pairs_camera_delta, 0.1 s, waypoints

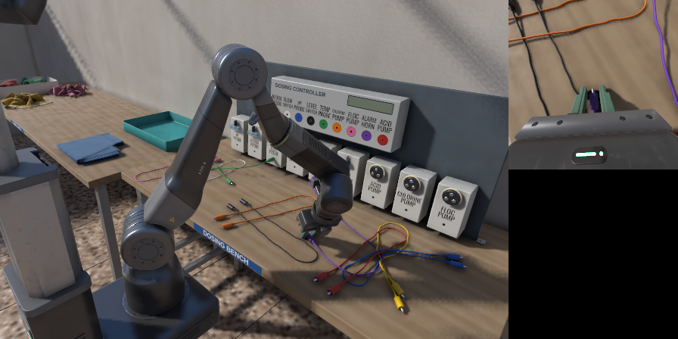R 160 188 1010, -18 57 80, 95 -12 30, 22. Base. Camera 615, 1 -90 -43

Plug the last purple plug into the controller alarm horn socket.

position x=+2 y=+2 z=-4 rotation rx=+0.2 ry=+0.6 rz=+0.1 grip=-4 | base forward=+0 left=+0 turn_left=+0.0
